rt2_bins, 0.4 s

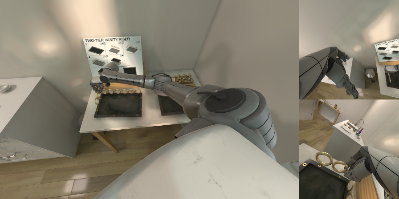R 771 -77 1018, 10 13 -99, 63 76 16, 1, tips 17 39 134, 25 57 136, 7 56 135, -11 51 131. L 667 133 1705, 0 0 -100, -100 0 0, 104, tips 9 10 133, 25 -112 135, 6 -113 135, -11 -113 131. Base. Head -38 52. Camera 117 -46 1622, 48 -37 -79, -61 -79 0

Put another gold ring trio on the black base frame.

0 136 147 99 127 128 138 255 128 128 128 128 128 128 128 128 128 128 128 128 128 129 128 128 128 128 0 128 128 128 128 128 128 128 128 128 128 128 128 128 128 128 128 128
